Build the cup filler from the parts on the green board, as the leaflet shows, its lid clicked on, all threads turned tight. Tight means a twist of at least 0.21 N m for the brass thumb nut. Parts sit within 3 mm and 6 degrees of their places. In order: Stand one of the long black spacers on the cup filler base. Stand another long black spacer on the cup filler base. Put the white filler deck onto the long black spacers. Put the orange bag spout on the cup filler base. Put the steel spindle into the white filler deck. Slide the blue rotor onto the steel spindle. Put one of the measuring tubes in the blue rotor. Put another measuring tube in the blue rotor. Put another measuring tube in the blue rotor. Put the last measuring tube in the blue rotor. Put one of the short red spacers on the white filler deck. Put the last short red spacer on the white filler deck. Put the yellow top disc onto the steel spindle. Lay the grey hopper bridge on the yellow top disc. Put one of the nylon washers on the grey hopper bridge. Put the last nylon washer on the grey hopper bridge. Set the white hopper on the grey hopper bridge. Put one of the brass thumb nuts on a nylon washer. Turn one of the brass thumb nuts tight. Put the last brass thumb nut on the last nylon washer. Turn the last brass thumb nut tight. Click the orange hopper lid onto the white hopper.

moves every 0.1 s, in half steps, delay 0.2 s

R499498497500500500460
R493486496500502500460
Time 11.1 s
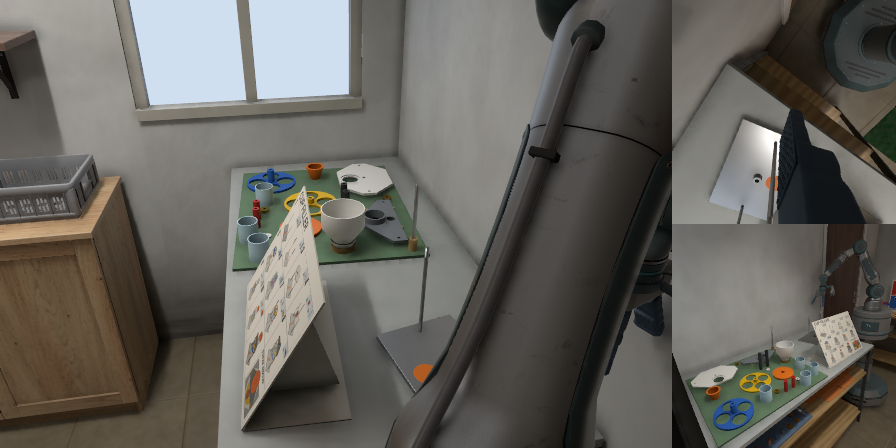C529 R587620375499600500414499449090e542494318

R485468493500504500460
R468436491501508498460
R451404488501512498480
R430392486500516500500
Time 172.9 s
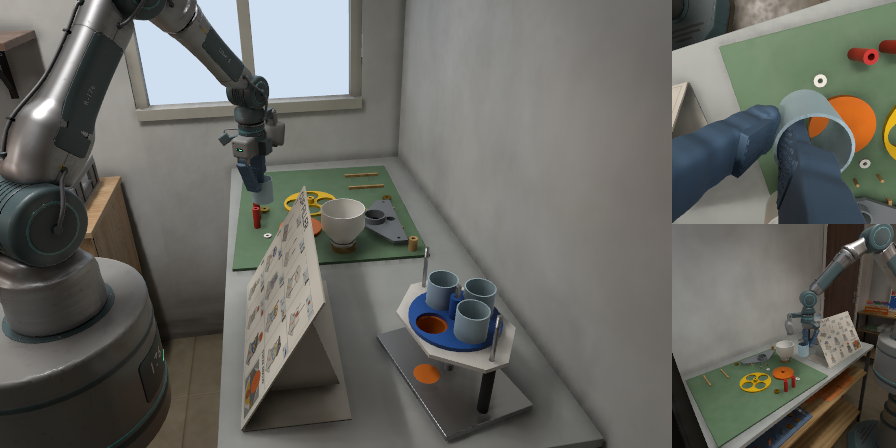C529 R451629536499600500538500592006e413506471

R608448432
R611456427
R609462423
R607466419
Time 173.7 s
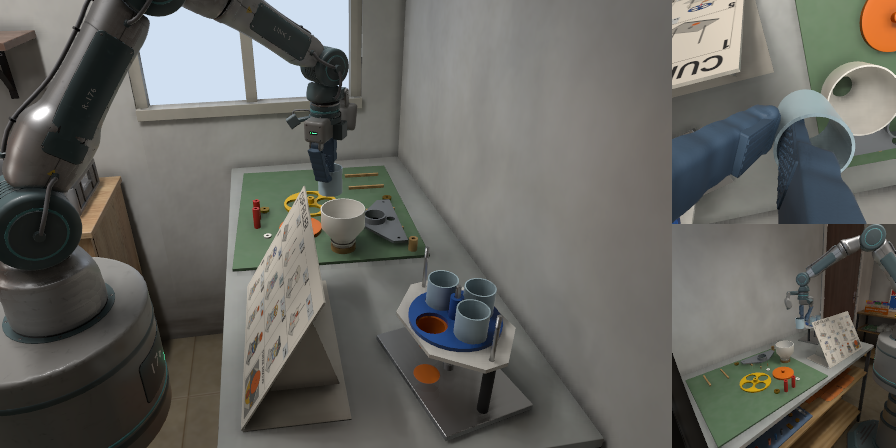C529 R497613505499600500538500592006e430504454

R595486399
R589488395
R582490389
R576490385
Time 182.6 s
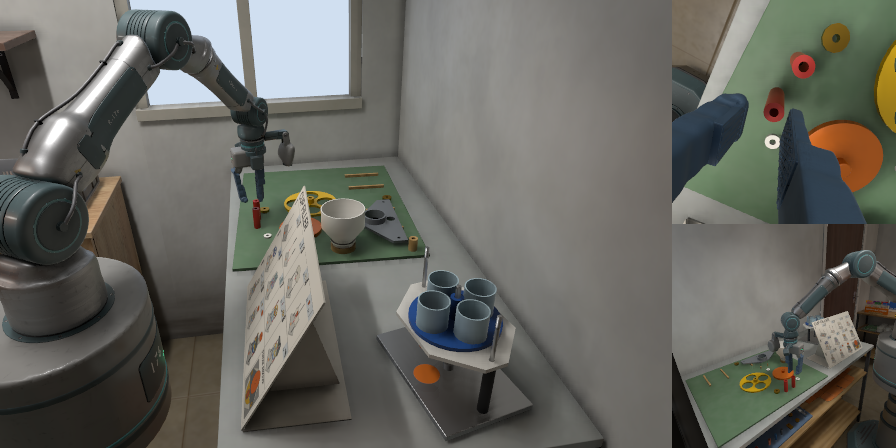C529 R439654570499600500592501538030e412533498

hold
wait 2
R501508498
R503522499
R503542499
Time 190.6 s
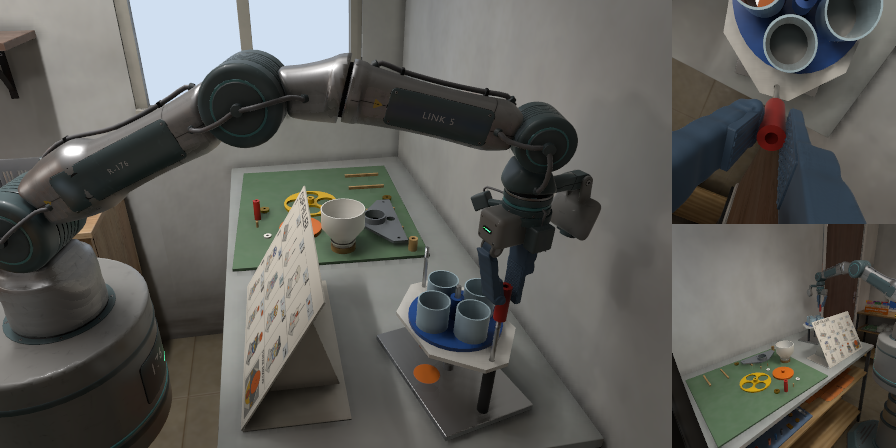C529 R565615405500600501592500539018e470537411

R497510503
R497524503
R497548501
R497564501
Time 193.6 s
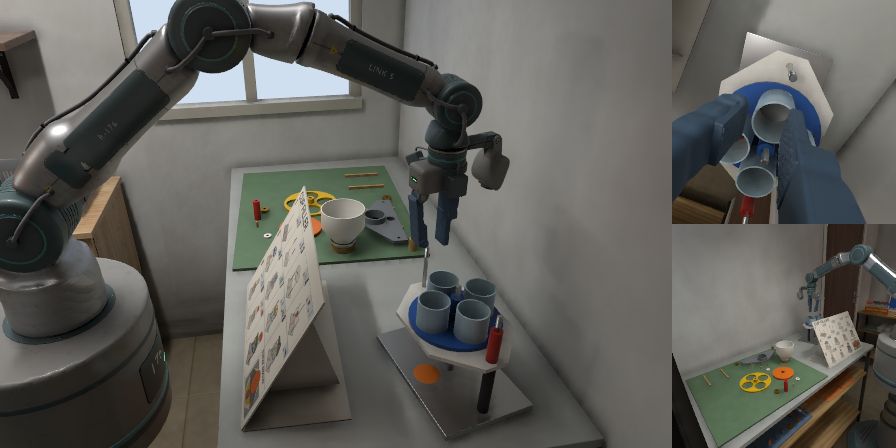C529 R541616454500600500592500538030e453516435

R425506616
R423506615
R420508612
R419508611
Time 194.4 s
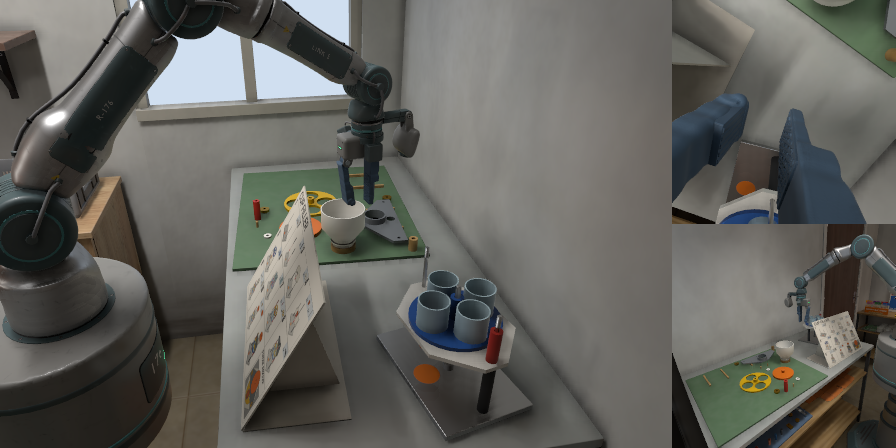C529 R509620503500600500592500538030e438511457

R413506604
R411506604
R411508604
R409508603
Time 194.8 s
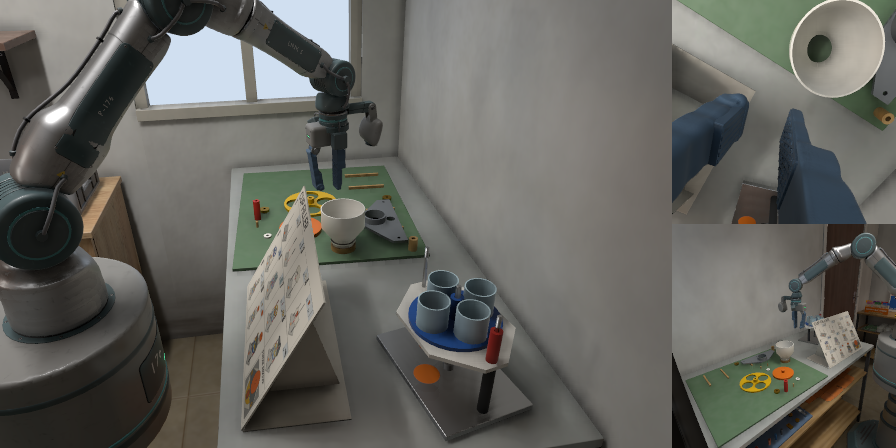C529 R491622526500600500592500538030e430512468

R408508600
R406510599
R407516598
R407524598
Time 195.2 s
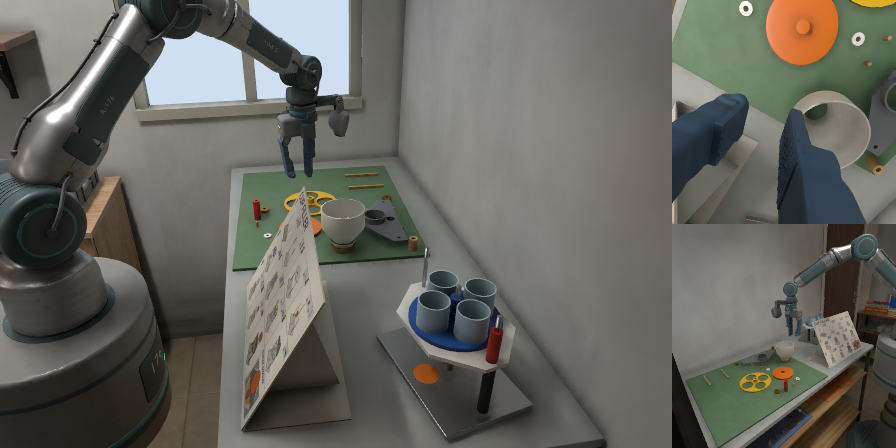C529 R472624548500600500592500538030e422517480

R407532593
R409546588
R416562582
R431584566
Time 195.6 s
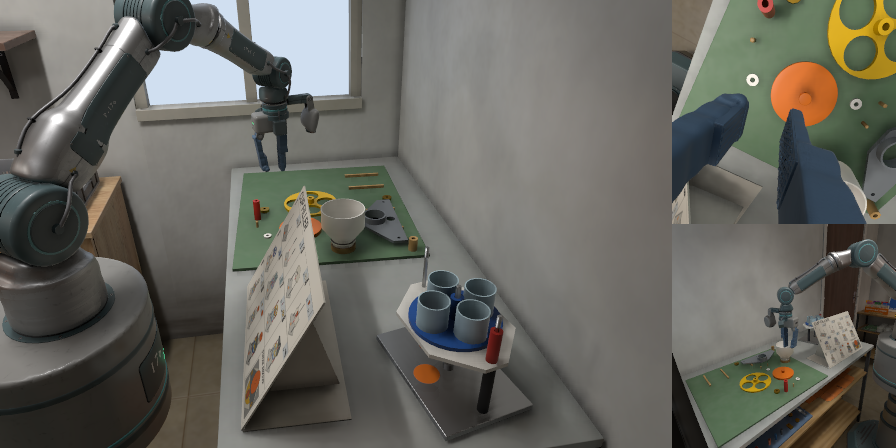C529 R452631569500600499592500538030e415526492

R447598549
R469586526
R487560510
R496528498502502501500
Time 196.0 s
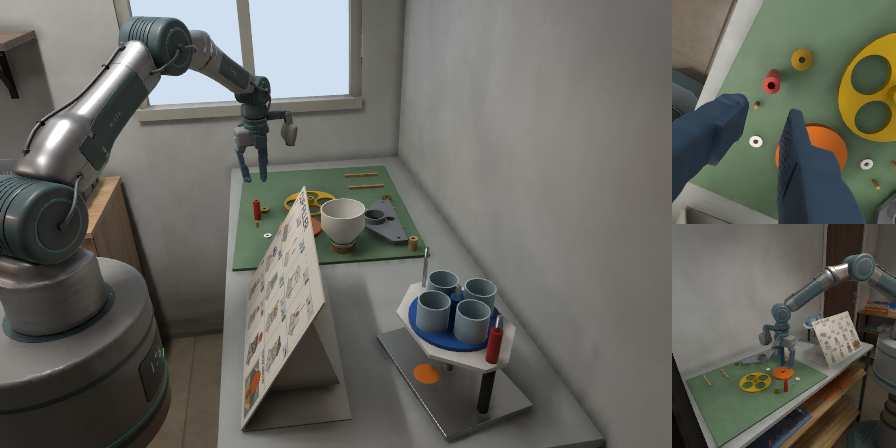C529 R439649582500600499592500538030e411541503

hold
hold
hold
hold
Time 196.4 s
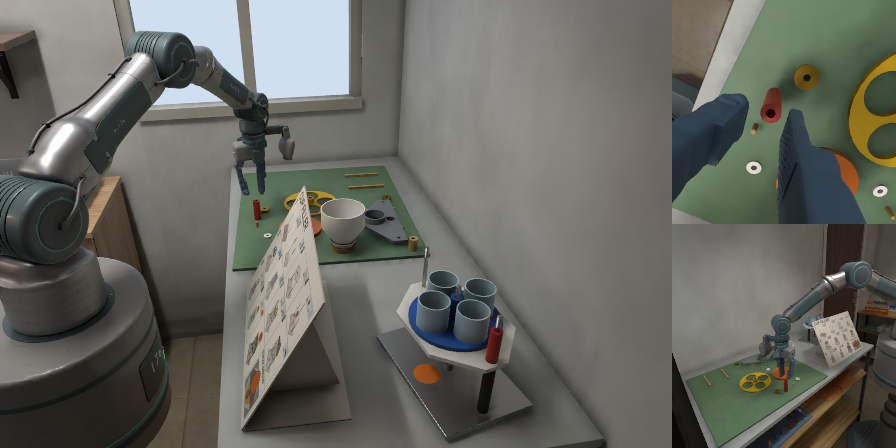C529 R438655583500600499593501538030e411543504

hold
R502496496
R502496494
hold
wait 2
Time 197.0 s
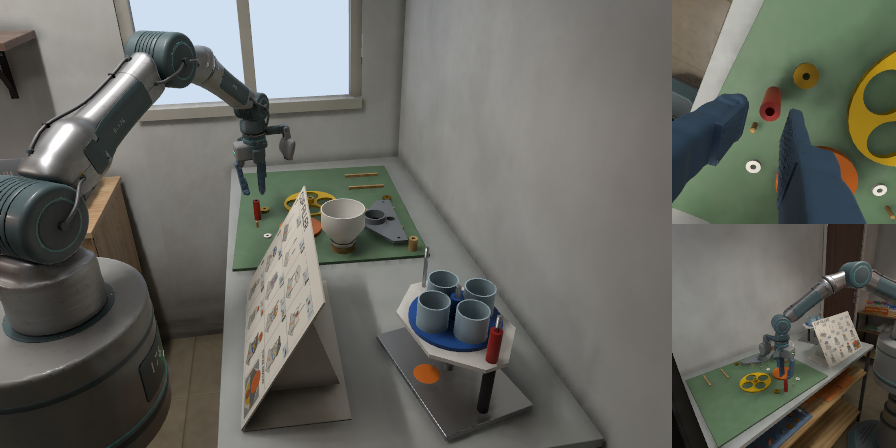C529 R439655582500600500593501538030e411543504

R497508497500498500500
R497524497
R497544497
R497554497
R495544496
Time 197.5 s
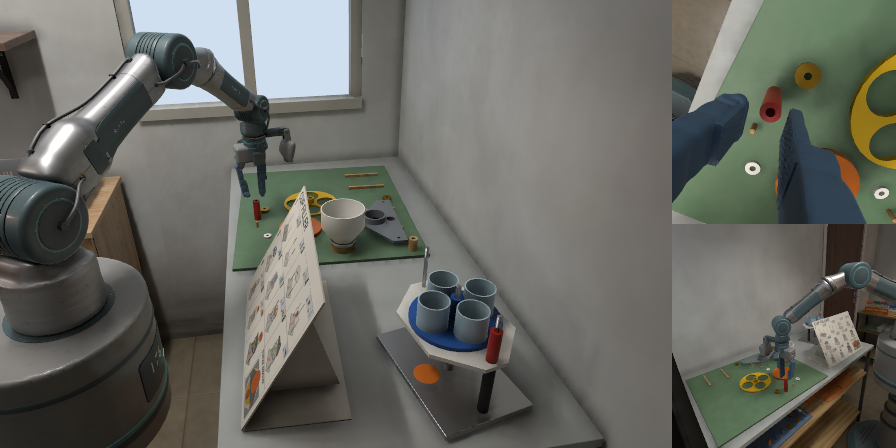C529 R439659582499600500592501538030e412546505

R495528496
R495510496
hold
hold
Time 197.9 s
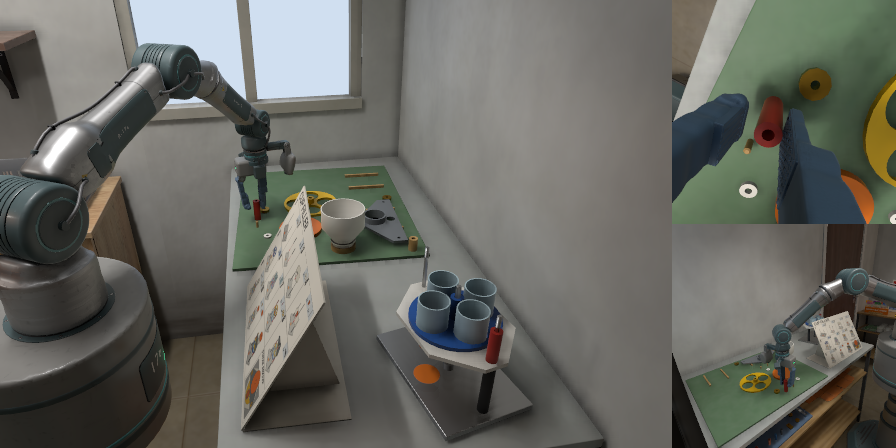C529 R438667582499600499592501538030e412550507

R499496497500500500470
hold
hold
hold
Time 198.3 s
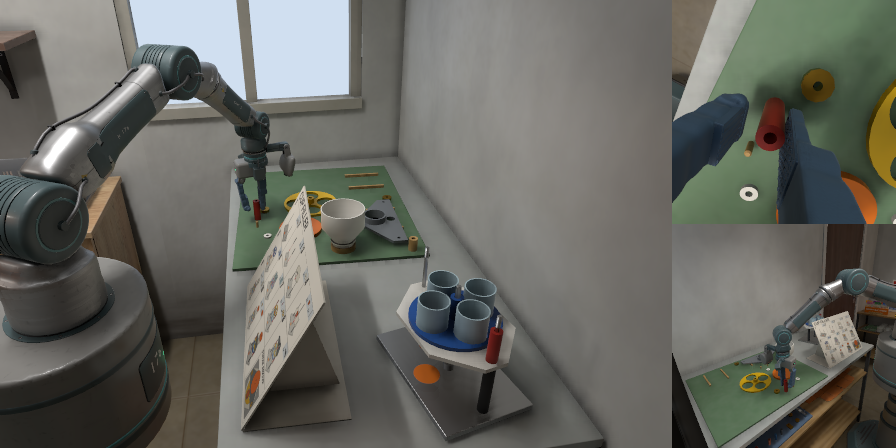C529 R438668582499600499592501538019e412550507

hold
hold
R498464499
R502430494
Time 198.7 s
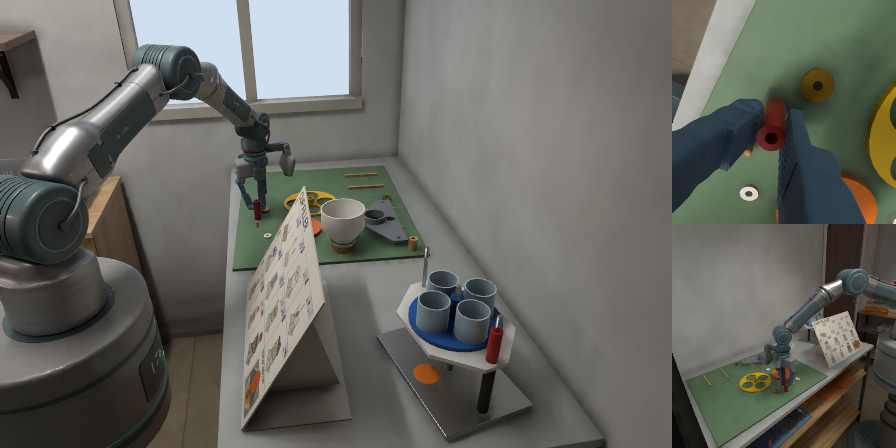C529 R438668582499600499592501538018e412550507

R525408476
R552410455
R577424435
R592442421
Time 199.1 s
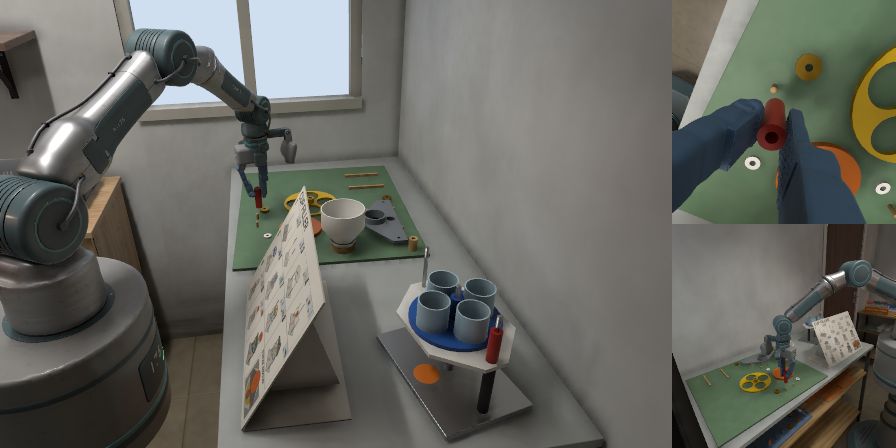C529 R443652578500600500592500539018e414538501

R597456415
R597460413
R596462410
R595462408
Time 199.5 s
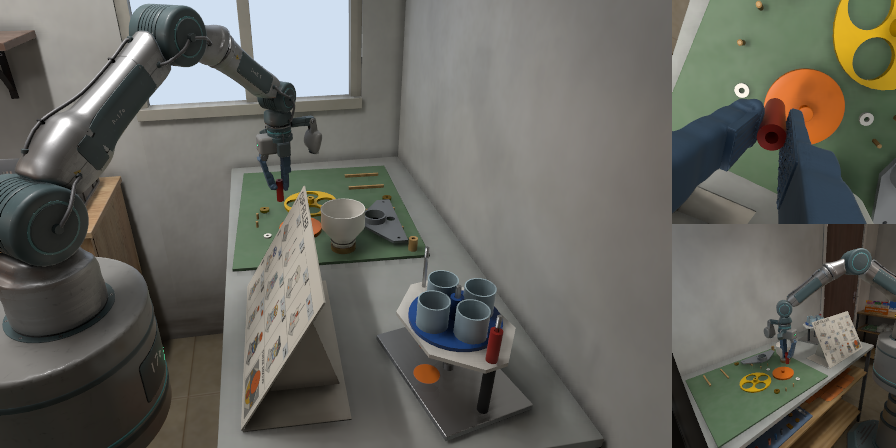C529 R464642561499600500592501539018e423528489

R593462407
R592462406
R590462405
R586460404
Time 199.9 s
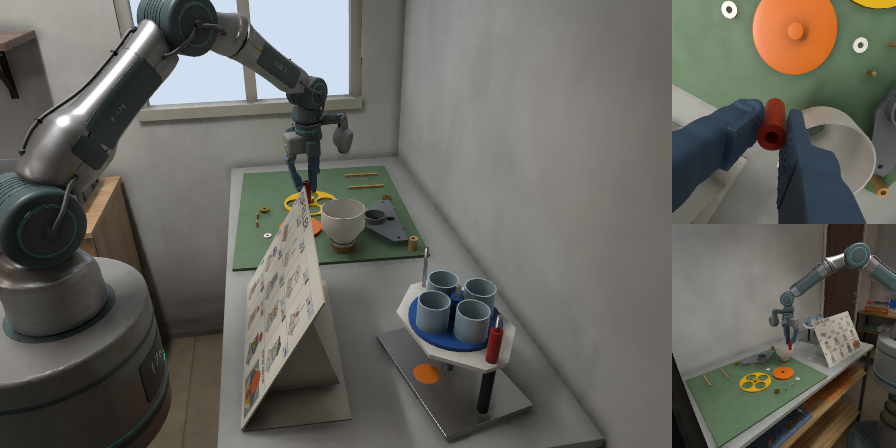C529 R484634542499600500592501539018e431522478

R585458401
R584458399
R582460398
R580460397
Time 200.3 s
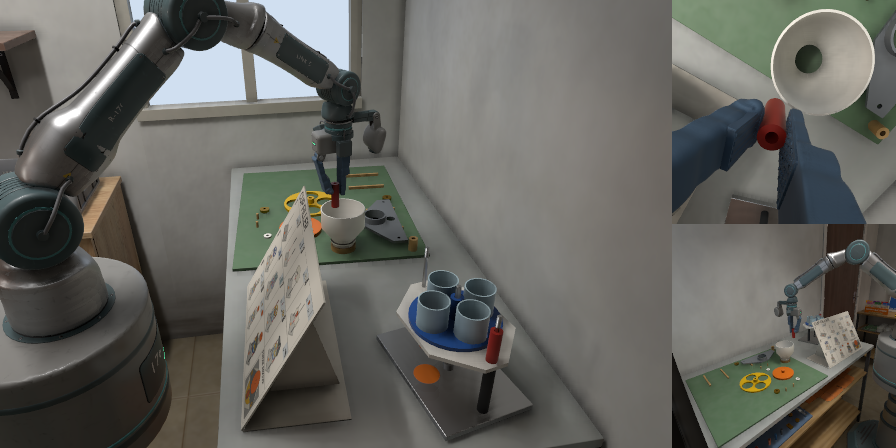C529 R502626521499600500592501539018e438517466

R577458396
R573458394
R572456391
R569456388
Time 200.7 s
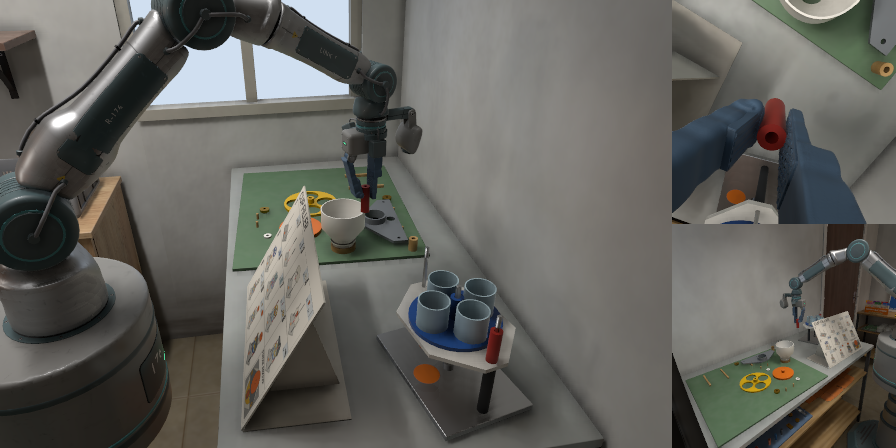C529 R519618500499600500592501539018e444515454

R567456387
R563458388
R560462384
R554472386
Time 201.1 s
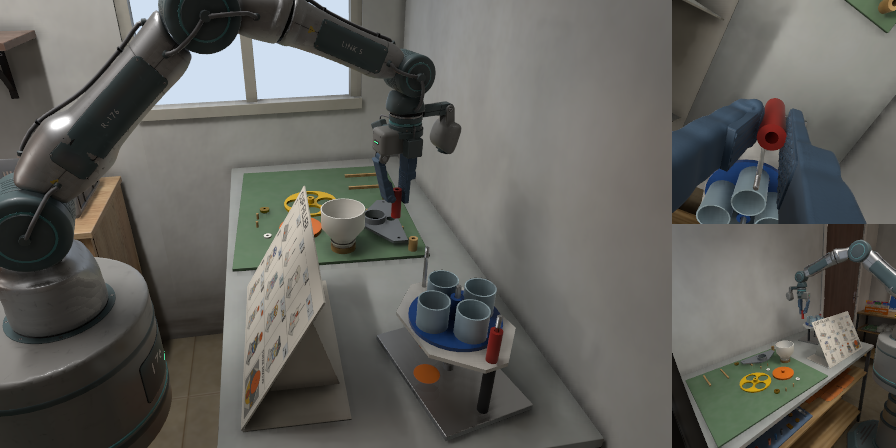C529 R534609477499600501592501539018e450515443

R542502407
R527528436
R511530470
R501514492
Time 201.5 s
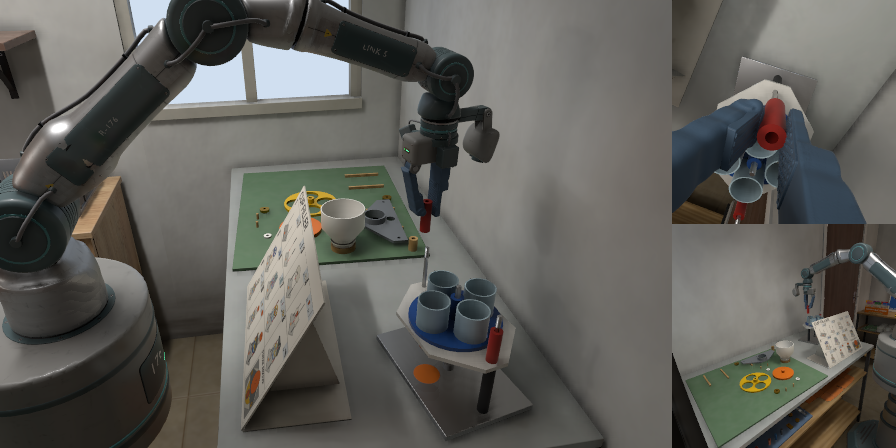C529 R544609457499600501592501539018e455518435

hold
hold
hold
hold
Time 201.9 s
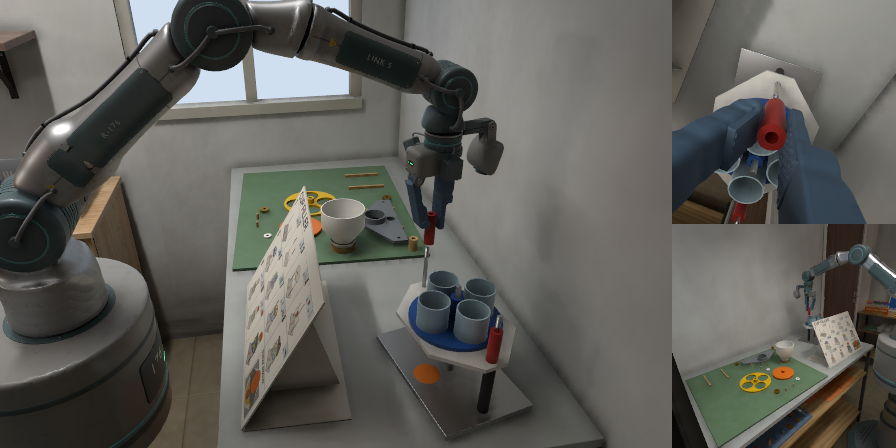C529 R544611456499600500592501539018e455518435

hold
hold
R496498500
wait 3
R498498499
R496502498503500499500
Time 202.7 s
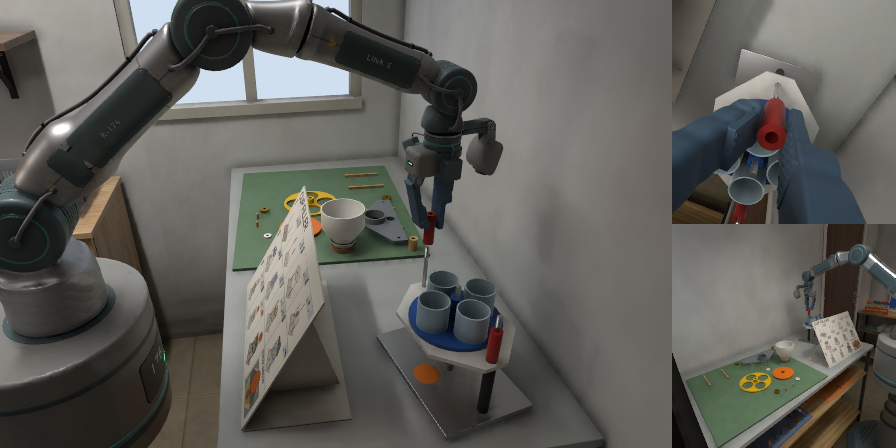C529 R544612456499600500592501539018e455518435

R496506498
R497506497504500502500
R497506497
R497506497
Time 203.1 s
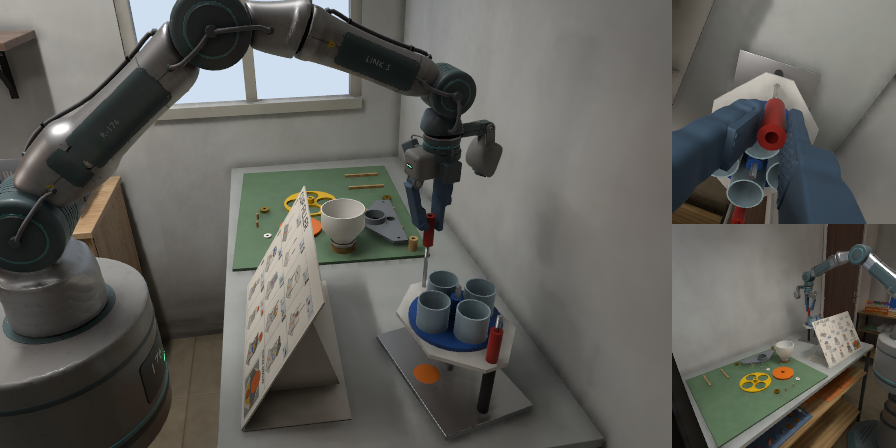C529 R544613456499600502592500539018e456518434

R496506498
R497508501
R497506501
hold
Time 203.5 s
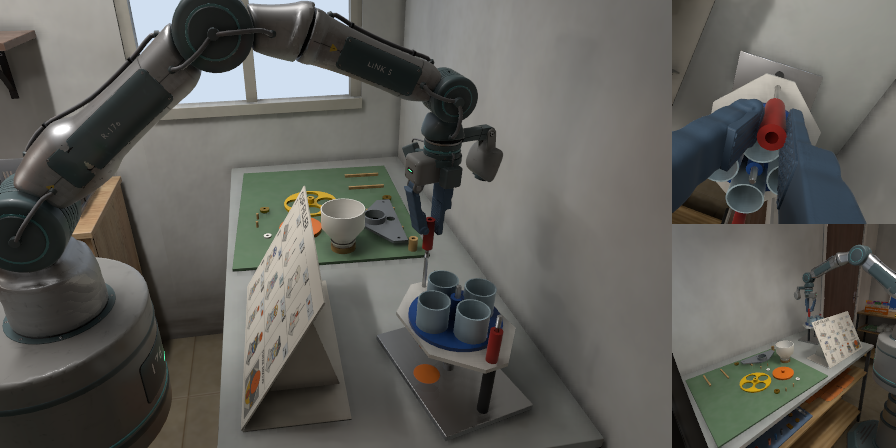C529 R544615456499600502592500539018e456519434

hold
hold
R498510499
R498526499
R498548499
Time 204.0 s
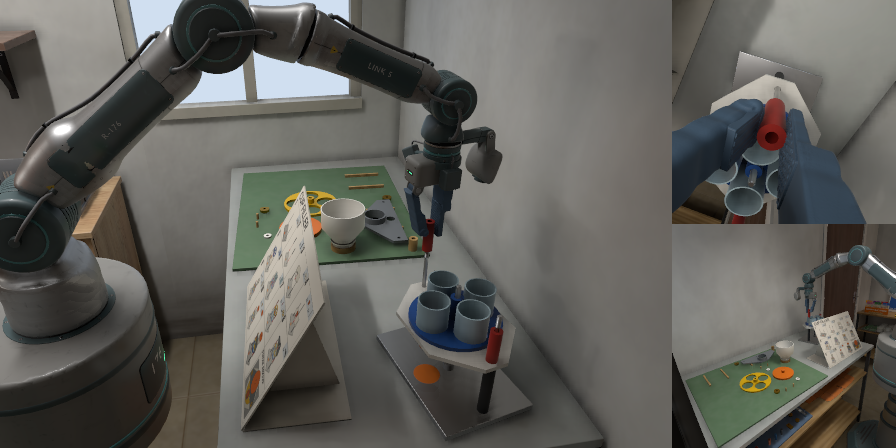C529 R544615456499600502592500539018e456519434

R498564499501500498500
R498570499
R496566498
R498546499
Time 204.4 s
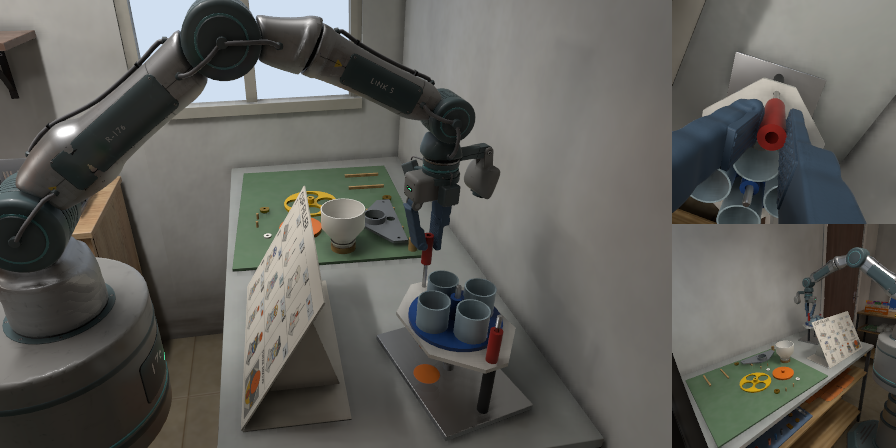C529 R544627456499600502592500539018e460524435

R498530499500500500512
hold
R498502499
hold
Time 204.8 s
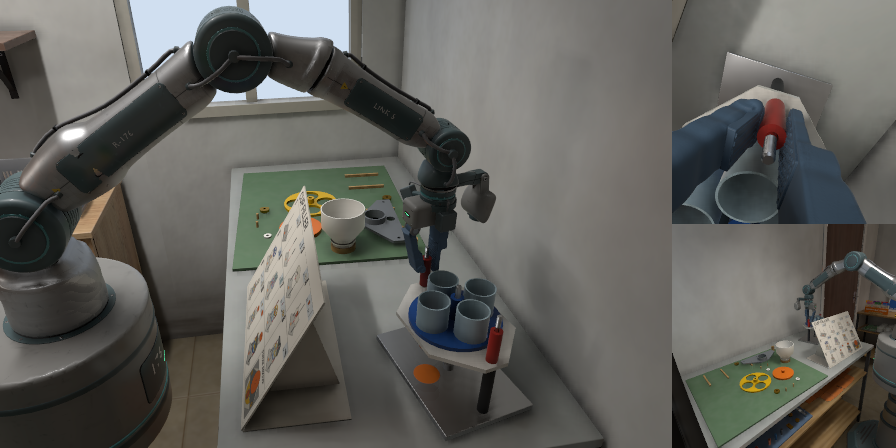C529 R544637456499600502592500539022e462527435

hold
hold
R500496500
R502492501
R502478501
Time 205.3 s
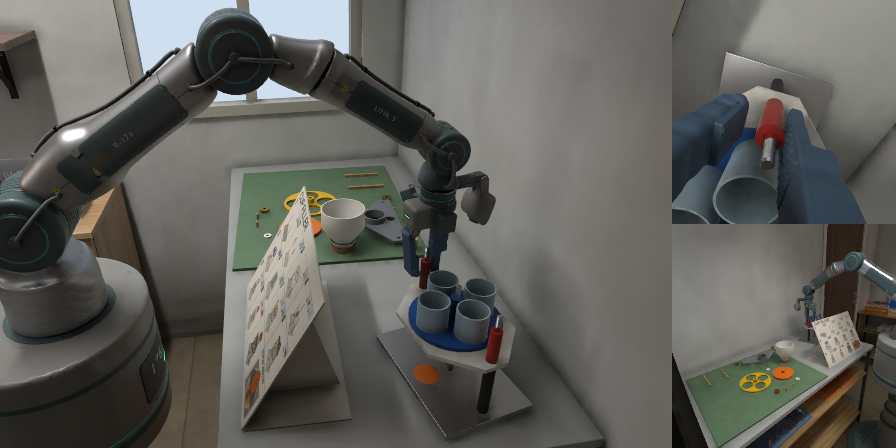C529 R544637456499600502592500539030e462527435

R500458500
R498426499
R494404504500498500506
R477416529500488500500
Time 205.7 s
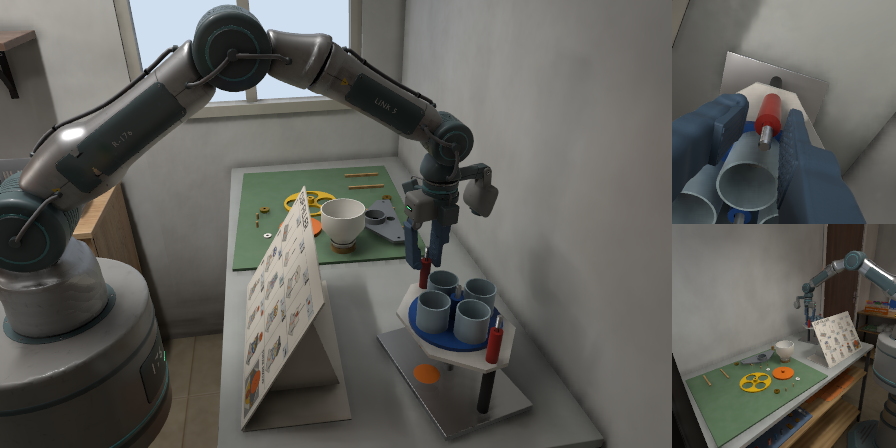C529 R544629456499600502592500539030e460524435

R459450561500478500500
R442494592498466499500
R431528611498458499500
R426548617500456500500
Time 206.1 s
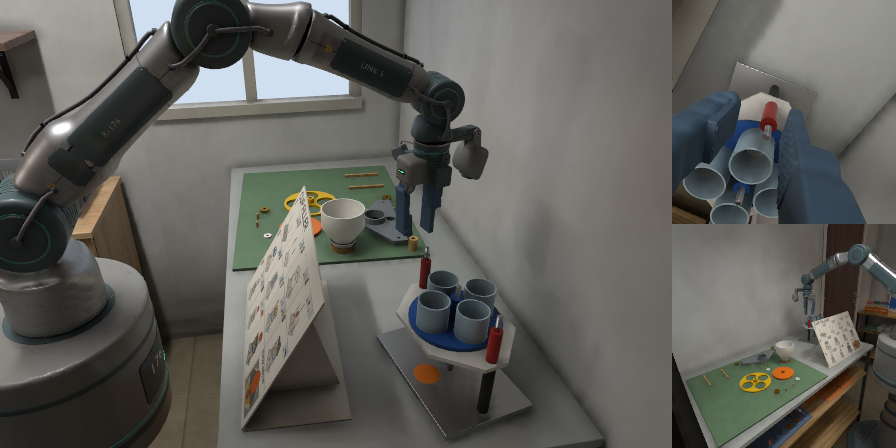C529 R537618468499600502585500552036e453517440

R428552616500456500500
R429552613500456500500
R430550608500460500500
R445538584501468502500
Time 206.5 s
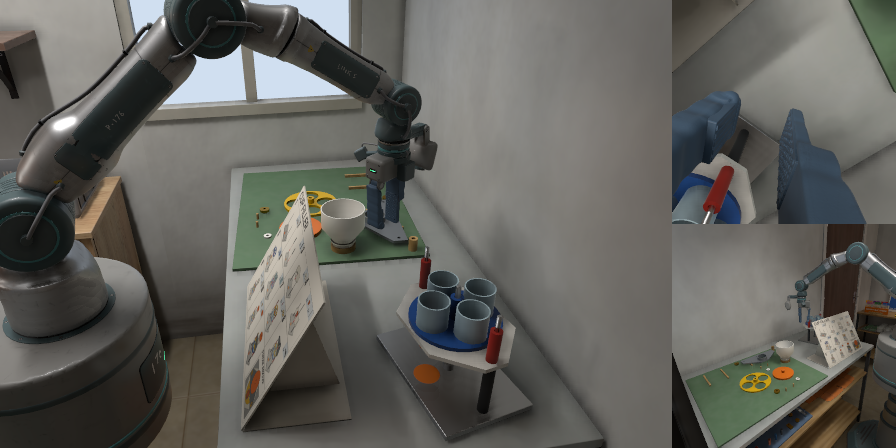C529 R522629492499600500564500577036e448518453

R462524554501478502500
R482510523503490501500
hold
hold
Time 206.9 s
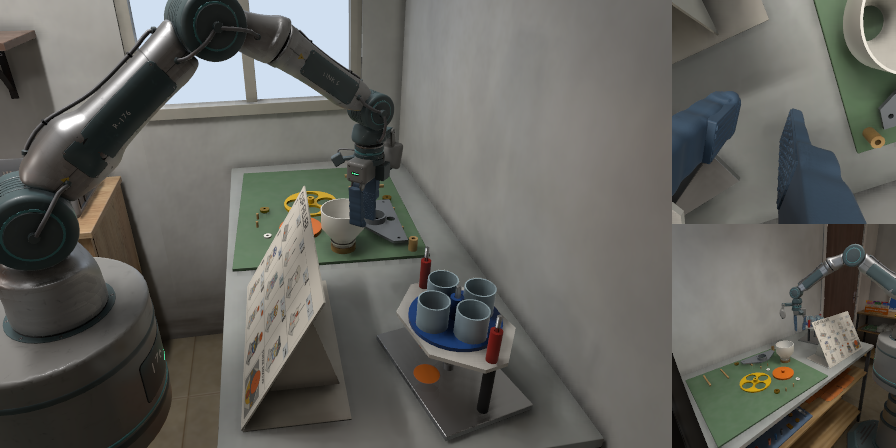C529 R514635506499600500550501587036e446521460

hold
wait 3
R500496496
hold
hold
